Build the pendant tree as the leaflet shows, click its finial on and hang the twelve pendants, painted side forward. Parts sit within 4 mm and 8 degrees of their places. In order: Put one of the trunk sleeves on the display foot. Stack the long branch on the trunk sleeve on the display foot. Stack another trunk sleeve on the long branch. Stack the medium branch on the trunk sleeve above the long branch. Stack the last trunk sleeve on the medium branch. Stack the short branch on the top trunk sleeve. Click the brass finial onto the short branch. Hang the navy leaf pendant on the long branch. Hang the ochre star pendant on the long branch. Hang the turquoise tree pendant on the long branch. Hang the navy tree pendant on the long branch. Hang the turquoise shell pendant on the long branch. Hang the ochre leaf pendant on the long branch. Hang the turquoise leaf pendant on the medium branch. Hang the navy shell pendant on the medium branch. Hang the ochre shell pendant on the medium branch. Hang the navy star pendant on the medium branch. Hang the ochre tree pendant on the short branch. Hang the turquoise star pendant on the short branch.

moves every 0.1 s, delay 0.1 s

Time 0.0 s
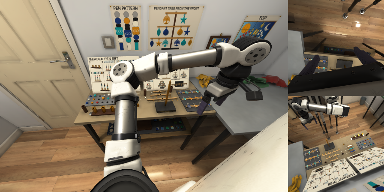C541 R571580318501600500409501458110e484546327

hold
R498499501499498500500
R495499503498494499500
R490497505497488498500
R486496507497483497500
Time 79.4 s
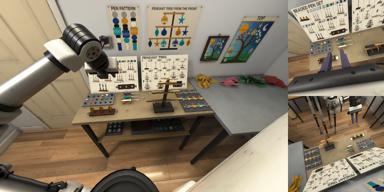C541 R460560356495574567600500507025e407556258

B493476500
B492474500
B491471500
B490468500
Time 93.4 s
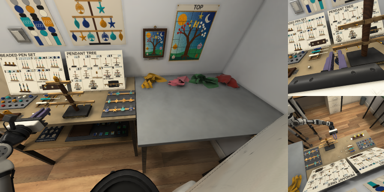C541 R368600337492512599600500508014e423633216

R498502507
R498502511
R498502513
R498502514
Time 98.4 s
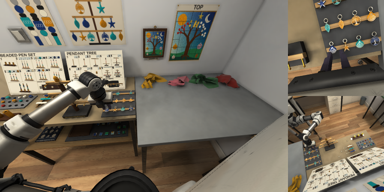C541 R448611351498598520600500508024e405568266

R517503517486500499500
R511502512491500499500
R507501507495500499500
R503501503497500500500
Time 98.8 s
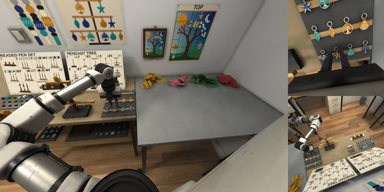C541 R454612357500600502600500508024e409566278

hold
hold
hold
hold
hold
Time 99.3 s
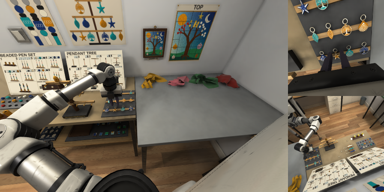C541 R455613357500600500600500508024e410565280

R499503500
R498508500
R497514500
R498516501501500499500
R499514501
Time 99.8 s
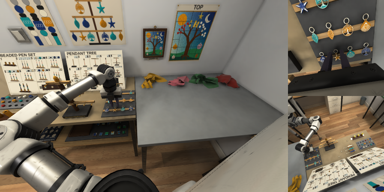C541 R454617358500600500600500508024e409568279

R500509500
R500505500
hold
hold
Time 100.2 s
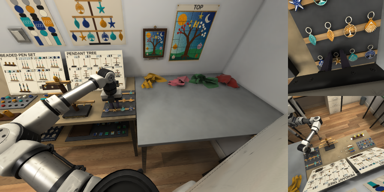C541 R454620358501600500600499508024e409569279

R500500500500500500476
hold
hold
hold
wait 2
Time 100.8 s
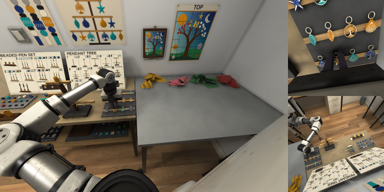C541 R454620358501600500600499508014e409569279

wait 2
R500493500
R500486499501500501500
R497480493506500501500
R493480486511500501500e489498468
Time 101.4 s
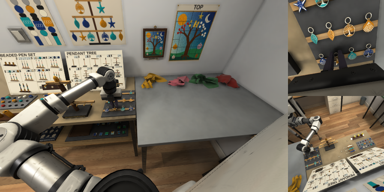C541 R453615357500600504600500508014e408567277

R486482480515500501500e486504455
R481486478517500501500e485510444
R475489479519500501500e488515439
R470491480519500502500e492521438
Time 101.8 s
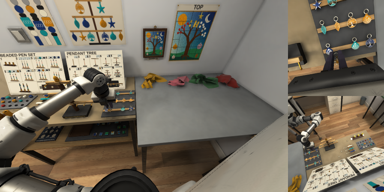C541 R446609348498596528600500508014e402571255

R465493481519500502500
R462494482519500502500
R459495484519500501500
R457495486519500501500
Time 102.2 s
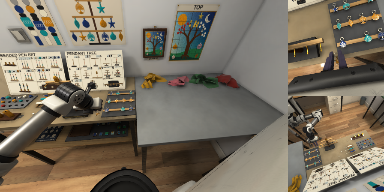C541 R430606341496585553600500508014e402583229

R455497488519500502500
R454497489519500502500
R454498491519500502500
R454498492519500502500
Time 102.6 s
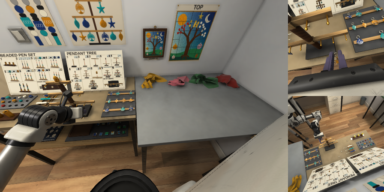C541 R411604336494567574600500508014e410602210

R455498494519500502500
R456497496519500502500
R458497498519500501500
R461496501519500502500
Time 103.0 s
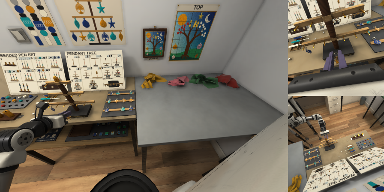C541 R392603334494544589600500507014e419619205

R467495504519500502500
R473495506518500502500
R480496506515499501500
R486496506512499501500
